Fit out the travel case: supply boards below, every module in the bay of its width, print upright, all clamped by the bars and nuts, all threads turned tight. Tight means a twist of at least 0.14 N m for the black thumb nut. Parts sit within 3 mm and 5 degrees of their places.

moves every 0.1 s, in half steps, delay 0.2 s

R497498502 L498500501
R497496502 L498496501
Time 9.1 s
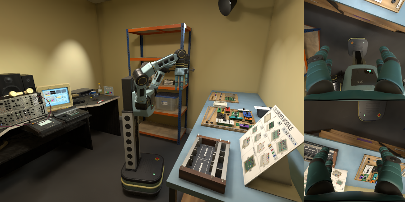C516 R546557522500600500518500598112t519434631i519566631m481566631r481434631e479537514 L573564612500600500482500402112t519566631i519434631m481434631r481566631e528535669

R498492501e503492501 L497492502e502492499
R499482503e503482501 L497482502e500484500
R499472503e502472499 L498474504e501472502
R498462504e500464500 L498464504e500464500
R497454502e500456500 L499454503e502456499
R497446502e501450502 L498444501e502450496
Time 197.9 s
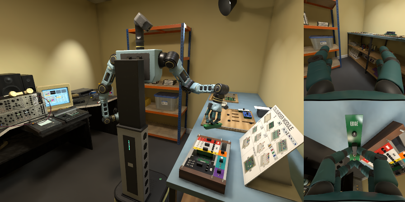C516 R589609479475597496514500401005t518490630i519512631m481505630r481495630e574563551 L436642616585490552552496414112t519566631i519434631m481434631r481566631e394571590

R423498364496542501500
R423496364498542501500
R425496365498542501500e493494361
R429496364496542499500e431522349
R430498366496540499500e371536340
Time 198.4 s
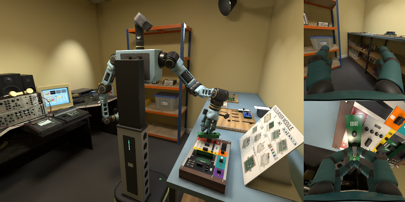C516 R572609450474596504483500402005t519490630i519512631m481505630r481495630e579562523 L436642616585490552552496414112t519566631i519434631m481434631r481566631e394571590

R424498367496540501500e343522338
R426502381498538501500e361492356
R436508402498534499500e393468384
R457522435497524497500e427470425
R476534465e453480457
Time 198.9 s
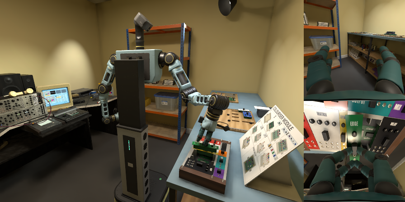C516 R560610425474596510458498409005t518490630i519512631m481505630r481495630e553564492 L436642615585490552552496414112t519566631i519434631m481434631r481566631e393571590

R490530486
R497518497498502499500
hold
hold
hold
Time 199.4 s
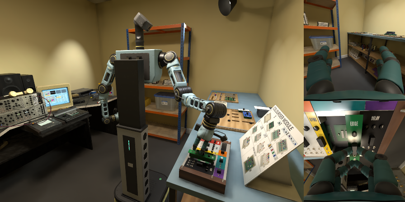C516 R555615419476596511451498413005t518490630i519512631m481505630r481495630e547561486 L436642616585490552552496414112t519566631i519434631m481434631r481566631e394571590

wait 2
R499498504
R502498506
hold
R501498504
hold
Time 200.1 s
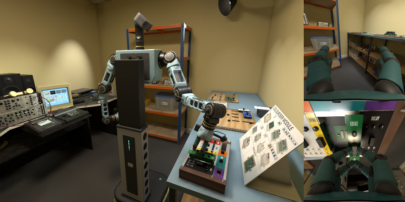C516 R555615419476597510451497413005t518490630i519512631m481505630r481495630e547561487 L436642616585490552552496414112t519566631i519434631m481434631r481566631e394571590

hold
R501500502
R505502503
R507506502499500498500e493500496
R505508503e488500495
R501510502e486500495
